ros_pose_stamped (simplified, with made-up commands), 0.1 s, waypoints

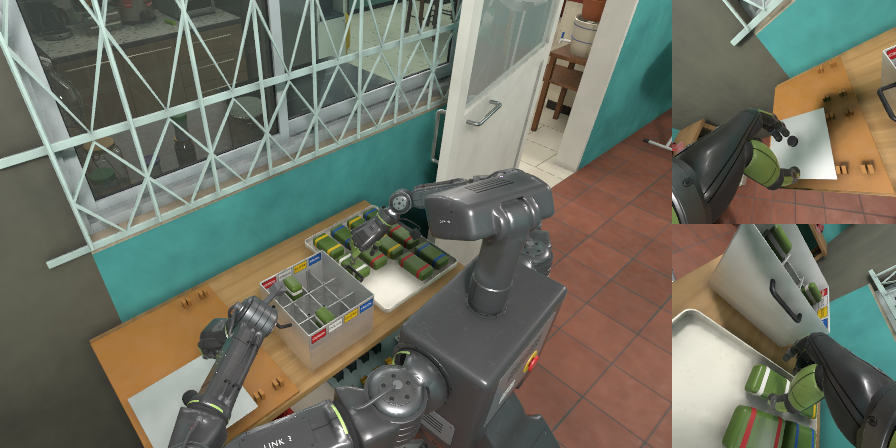R 517 -258 93, 25 -6 -97, 22 97 0, 38, tips 15 10 125, 15 83 125, 6 43 74, -10 40 66, -21 39 59. L 432 282 218, 1 0 -100, -96 -28 -2, 50, tips 15 -14 124, 24 -79 125, 7 -79 125, -10 -40 66, -22 -39 60. Base. Camera -184 574 1089, 55 -56 -62, -72 -70 -1
right_pose: {position: {x: 0.5172, y: -0.2577, z: 0.0933}, orientation: {x: 0.111, y: 0.985, z: -0.017, w: 0.131}}
right_gripper: {position: 0.0382}
right_thumb: {thumb_x: 0.0146, thumb_y: 0.0101, thumb_z: 0.1245}
right_index: {index_x: 0.0152, index_y: 0.0833, index_z: 0.1252}
right_middle: {middle_x: 0.0062, middle_y: 0.0433, middle_z: 0.0741}
right_ring: {ring_x: -0.0098, ring_y: 0.0401, ring_z: 0.0656}
right_little: {little_x: -0.0210, little_y: 0.0389, little_z: 0.0592}
left_pose: {position: {x: 0.4322, y: 0.2821, z: 0.2182}, orientation: {x: -0.801, y: 0.599, z: -0.005, w: 0.006}}
left_gripper: {position: 0.0498}
left_thumb: {thumb_x: 0.0150, thumb_y: -0.0143, thumb_z: 0.1241}
left_index: {index_x: 0.0238, index_y: -0.0791, index_z: 0.1253}
left_middle: {middle_x: 0.0065, middle_y: -0.0791, middle_z: 0.1255}
left_ring: {ring_x: -0.0098, ring_y: -0.0400, ring_z: 0.0660}
left_little: {little_x: -0.0215, little_y: -0.0390, little_z: 0.0598}
base: {forward: 0.0000, left: 0.0000, turn_left: 0.000}

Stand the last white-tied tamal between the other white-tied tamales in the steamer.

right_pose: {position: {x: 0.5197, y: -0.2625, z: 0.0666}, orientation: {x: 0.055, y: 0.989, z: -0.008, w: 0.135}}
right_gripper: {position: 0.0389}
right_thumb: {thumb_x: 0.0146, thumb_y: 0.0103, thumb_z: 0.1245}
right_index: {index_x: 0.0152, index_y: 0.0835, index_z: 0.1252}
right_middle: {middle_x: 0.0062, middle_y: 0.0434, middle_z: 0.0738}
right_ring: {ring_x: -0.0099, ring_y: 0.0401, ring_z: 0.0658}
right_little: {little_x: -0.0207, little_y: 0.0389, little_z: 0.0592}
left_pose: {position: {x: 0.4322, y: 0.2830, z: 0.2179}, orientation: {x: -0.801, y: 0.599, z: -0.005, w: 0.006}}
left_gripper: {position: 0.0495}
left_thumb: {thumb_x: 0.0151, thumb_y: -0.0141, thumb_z: 0.1239}
left_index: {index_x: 0.0238, index_y: -0.0793, index_z: 0.1254}
left_middle: {middle_x: 0.0065, middle_y: -0.0792, middle_z: 0.1254}
left_ring: {ring_x: -0.0098, ring_y: -0.0399, ring_z: 0.0659}
left_little: {little_x: -0.0208, little_y: -0.0390, little_z: 0.0592}
base: {forward: 0.0001, left: 0.0001, turn_left: 0.000}
